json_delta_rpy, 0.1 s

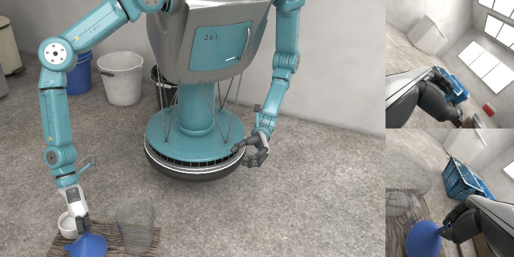R 457 -541 347, 0 0 -100, 100 5 0, 7, tips 15 33 124, 21 56 125, 4 55 125. L 470 -43 486, 17 -99 0, -99 -17 0, 43, tips 15 -18 124, 21 -76 125, 4 -76 125. Camera 1203 -507 1201, -75 31 -59, 37 93 2

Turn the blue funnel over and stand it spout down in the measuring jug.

{"right": {"position": {"x": 0.3, "y": -0.6, "z": 18.4}, "grip": 0.00}}
